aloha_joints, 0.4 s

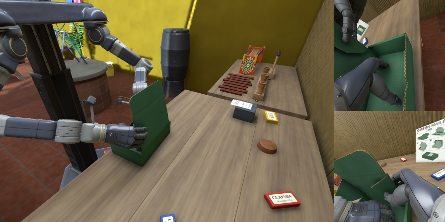R joints 61 52 -95 87 104 -23 10, 553 -81 941, 4 87 -50, 99 1 10, 14, tips 15 34 122, 21 61 124, 4 63 124, -12 63 123, -28 63 110. L joints 28 51 -90 81 52 -52 -2, 480 -8 800, -3 6 -100, -55 83 7, 96, tips 15 12 123, 21 -106 124, 4 -107 125, -13 -107 122, -28 -103 103. Torso joints 599. Base. Camera 870 -460 1334, -40 75 -53, 88 48 1
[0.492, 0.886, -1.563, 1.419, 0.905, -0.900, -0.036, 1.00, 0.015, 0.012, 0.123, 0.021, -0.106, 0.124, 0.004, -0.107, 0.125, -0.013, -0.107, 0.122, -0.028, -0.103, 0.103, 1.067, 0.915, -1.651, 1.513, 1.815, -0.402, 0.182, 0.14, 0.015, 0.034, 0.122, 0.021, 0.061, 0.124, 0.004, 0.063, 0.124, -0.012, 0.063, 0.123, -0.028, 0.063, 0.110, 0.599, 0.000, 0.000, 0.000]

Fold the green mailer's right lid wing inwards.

[0.477, 0.890, -1.566, 1.394, 0.916, -0.921, -0.036, 0.92, 0.015, 0.012, 0.124, 0.021, -0.105, 0.124, 0.004, -0.097, 0.126, -0.013, -0.107, 0.121, -0.028, -0.105, 0.102, 1.191, 0.881, -1.545, 1.426, 1.964, -0.630, -0.050, 0.22, 0.015, 0.026, 0.124, 0.021, 0.066, 0.125, 0.004, 0.067, 0.126, -0.012, 0.066, 0.122, -0.028, 0.065, 0.109, 0.600, 0.000, 0.000, 0.000]
